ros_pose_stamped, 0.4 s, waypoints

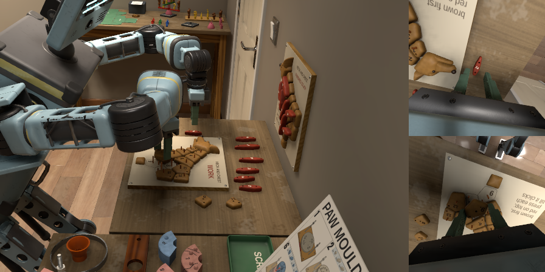R 414 -66 70, 0 -1 -100, -51 86 -1, 50. L 511 171 63, 0 0 -100, -7 100 0, 33. Camera 465 -1131 695, 6 88 -47, 100 -4 6
right_pose: {position: {x: 0.4139, y: -0.0658, z: 0.0698}, orientation: {x: -0.264, y: 0.964, z: -0.003, w: 0.000}}
right_gripper: {position: 0.0502}
left_pose: {position: {x: 0.5114, y: 0.1713, z: 0.0628}, orientation: {x: 0.035, y: -0.999, z: -0.001, w: 0.002}}
left_gripper: {position: 0.0325}

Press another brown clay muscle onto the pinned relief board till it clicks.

right_pose: {position: {x: 0.3870, y: -0.0443, z: 0.0673}, orientation: {x: -0.294, y: 0.956, z: 0.000, w: -0.004}}
right_gripper: {position: 0.0405}
left_pose: {position: {x: 0.5115, y: 0.1714, z: 0.0625}, orientation: {x: 0.034, y: -0.999, z: 0.000, w: 0.001}}
